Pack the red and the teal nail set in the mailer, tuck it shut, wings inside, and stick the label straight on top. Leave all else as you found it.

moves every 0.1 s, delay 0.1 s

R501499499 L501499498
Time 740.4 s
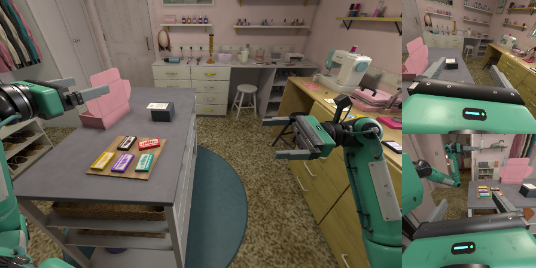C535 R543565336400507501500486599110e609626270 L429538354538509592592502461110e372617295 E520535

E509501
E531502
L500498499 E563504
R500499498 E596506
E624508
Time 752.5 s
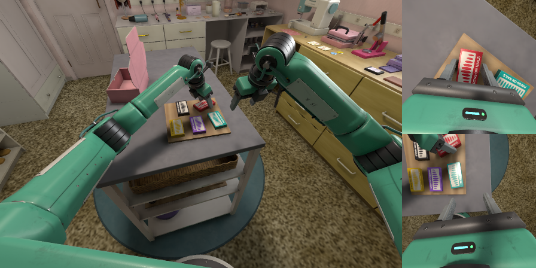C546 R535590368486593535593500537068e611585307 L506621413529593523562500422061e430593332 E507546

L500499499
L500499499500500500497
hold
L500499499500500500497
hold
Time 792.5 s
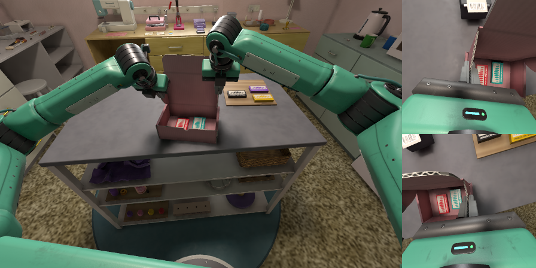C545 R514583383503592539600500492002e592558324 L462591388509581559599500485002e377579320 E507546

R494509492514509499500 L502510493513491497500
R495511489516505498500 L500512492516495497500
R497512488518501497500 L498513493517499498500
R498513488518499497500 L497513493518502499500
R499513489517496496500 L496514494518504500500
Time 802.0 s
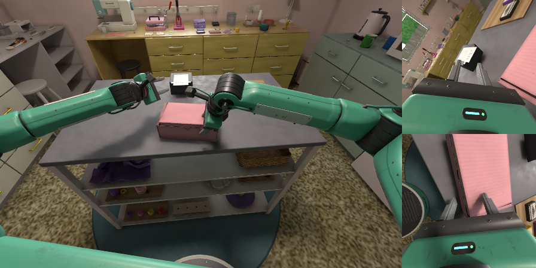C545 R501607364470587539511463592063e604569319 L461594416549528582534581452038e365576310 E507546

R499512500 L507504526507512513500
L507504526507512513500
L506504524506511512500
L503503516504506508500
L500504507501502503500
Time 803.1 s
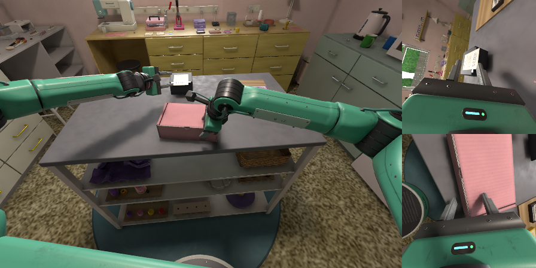C545 R501609364470587538511463592062e605571319 L465595429559531574503592460038e375556321 E507546

R510465510497500501500 L512529516499500500500
R522479517494500502500 L510524516
R528486521494500503500 L509515517
R529487522494499502500 L507508517
R528486522494499502500 L506503517
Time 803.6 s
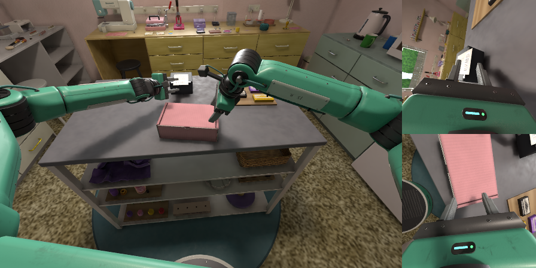C545 R510594370467589532511470595062e609564317 L471606436560531574502591460038e383564326 E507546

R526487520494500502500 L504504516
R516493513 L502503511
hold
R499501502500500500500
hold
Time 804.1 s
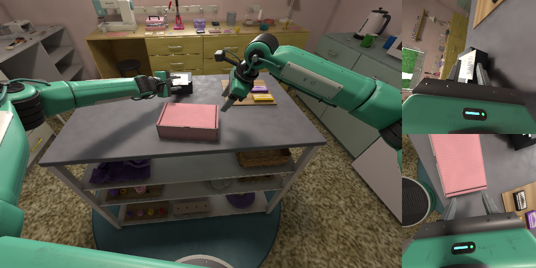C545 R519590376465590526511477597062e612562315 L473606441559531574502591460038e389561330 E507546

hold
hold
L500503503
R500502502 L500504502
L499504502
hold
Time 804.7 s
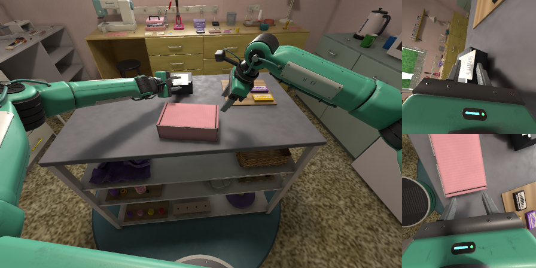C545 R519590377465590526512477597062e612562315 L473606440559531574502591460038e389562330 E507546

hold
hold
L500499504
L500497505500499500462
L500498504
hold
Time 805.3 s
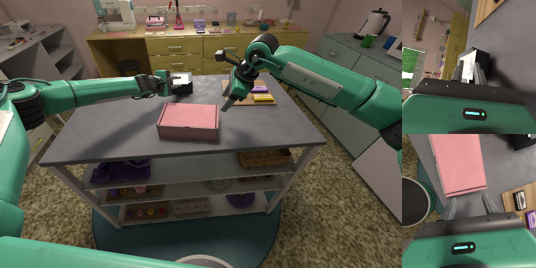C545 R519590377465590526512477597062e612562315 L473605441559531575503592460015e389561330 E507546

hold
hold
hold
R499502502500500500460 L499494504
R499502502500500500460 L499483506
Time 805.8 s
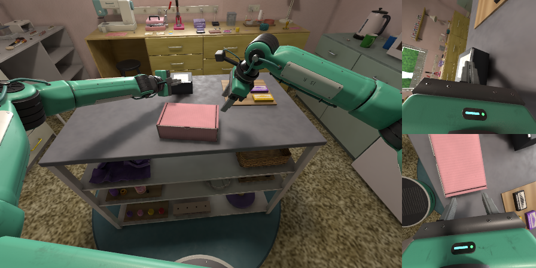C545 R519590377465590526512477597062e612562315 L473605441559531575503591460000e389561330 E507546

R499502501499500500460 L499474507
R499501501499500500473 L500472506
L500471502
L501473496499501500500
R499502501 L504484479499502500500
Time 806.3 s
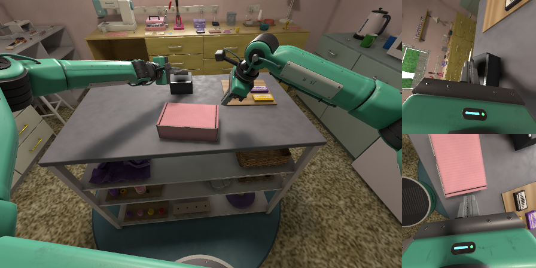C545 R519590377465590525512477597006e612562315 L473590442559531575503592460000e391547331 E507546

L508495462499503500500
L508501452500503500500
L509501450500504500500e461526476
L509502448500504499500e467520477
L511501449500504499500e471518478
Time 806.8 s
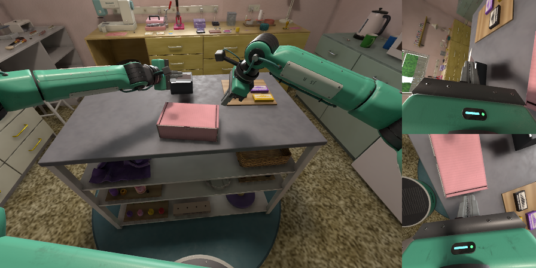C545 R519589377465590525512477597006e613562315 L478586420563532571500591459000e378551322 E507546

L510502449500504500500e476516480
L510504448500504500500e477514480
L510504448500504500500e481510483
Re506496496 L511503448500504500500e483509483
L511503448500504500500e486507485
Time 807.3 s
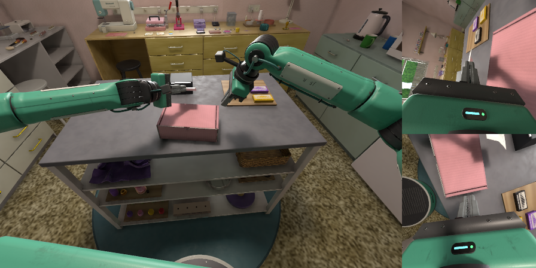C545 R519590377465590525512477597006e613563315 L484587391567531567498591460000e366560313 E507546

L510502453500504500500
L506503470
hold
hold
L499502502
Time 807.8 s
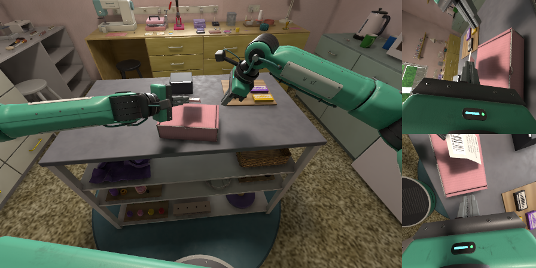C545 R519590377465590525512477597006e612562315 L487587375570531565496592460000e362563309 E507546

R496502503500500500495 L499504501
R484505509500499500500 L498513498499501499500
R470508517 L498523496e495521493
R462510521500499499500 L497526494e495529491
R461510521 L497525493e495528490
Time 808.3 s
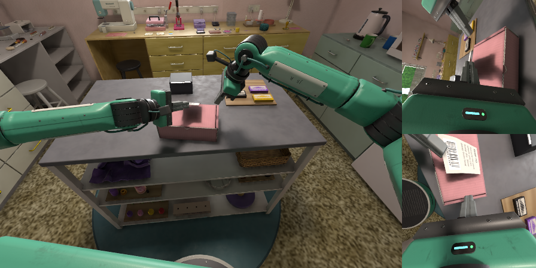C545 R511592381464590525510477597000e606563318 L487593373571531564496591459000e361568308 E507546

R463510520501499500500 L498521494e497524491
R464510520 L499519494e499521492
R467513517 L500517495e498519492
R471516513500500500500 L499515497e498514493
R477519508 L499509499e498507495
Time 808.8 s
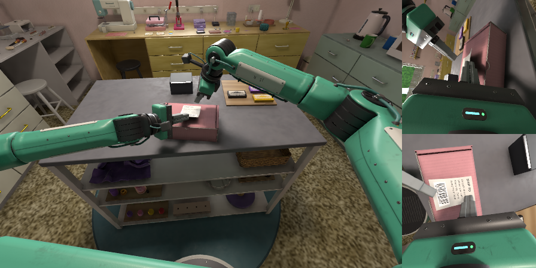C545 R493597390464590525509477597000e587564326 L487602369570531564497591459000e361581304 E507546

R482520505
R490517503
R496512502
R499510502
R499510502
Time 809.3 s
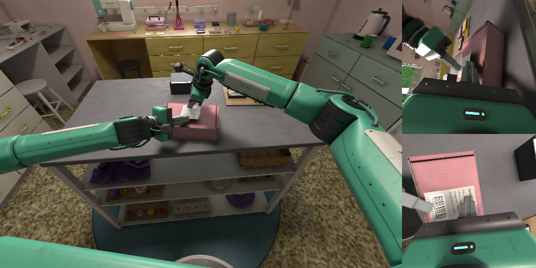C545 R487605391464590525509477597000e580568327 L487604369570531564497591459000e361583303 E507546

hold
R499506502
hold
hold
L499502501500500500513
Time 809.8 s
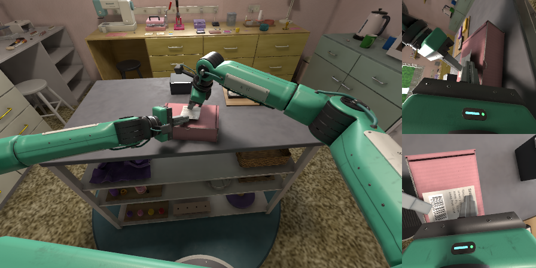C545 R487606391464590525509477597000e580569327 L487604369570531564497591459000e361583303 E507546

hold
hold
L499502502
L499501499
L497500495
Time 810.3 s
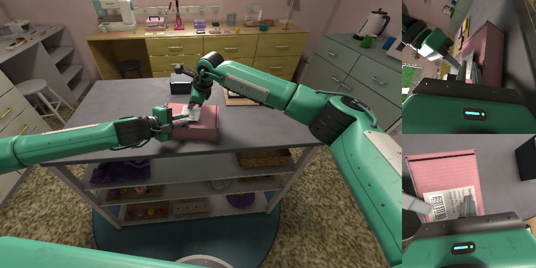C545 R487606391464590525509477597000e580569327 L487604369570531564496591459013e361583303 E507546

L494498488e491503488
L490497482e488507481
L484494476e483505473
L476490474e477497465
R499500501 L467486477500500500527e471482459
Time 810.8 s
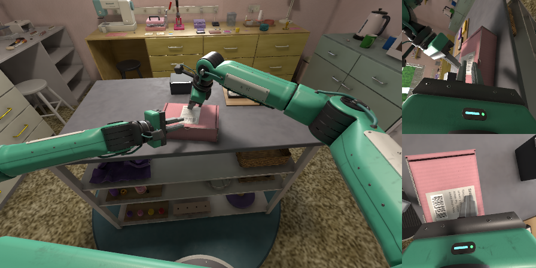C545 R487606391464590525509477597000e580569327 L482600359570531564497591459013e357585296 E507546

R499491499 L460482485
R498488490 L455478491
R497493476 L454477492
R496505474 L463482495
R498517486 L481491499
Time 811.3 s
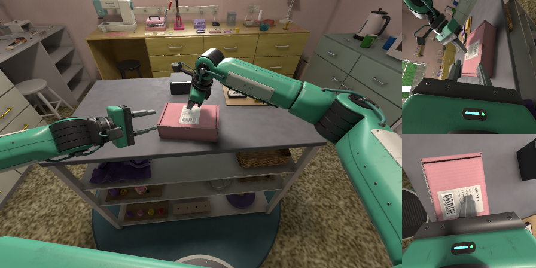C545 R486602384464590525509477597000e583567327 L460589351570531564496591459040e343570273 E507546

R498519498
R499513502
R499500501
R499490499
R498487490
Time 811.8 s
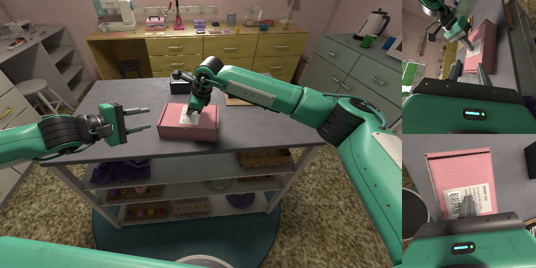C545 R486606382464590525509477597000e585569326 L458588351570531564496591459040e341566268 E507546

R496493477
R496506475
R497516485
R498518496
R499511501
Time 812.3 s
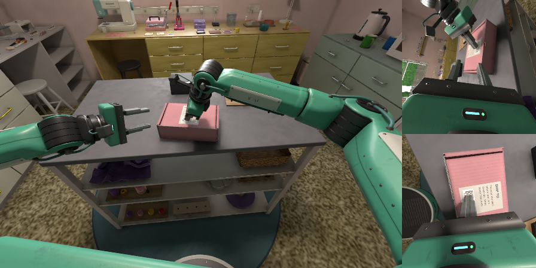C545 R485606373464590525509477597000e588568325 L458588351570531564496591459040e341566268 E507546

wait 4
L498501502
hold
hold
L498501502
hold
R499503502
R499492502
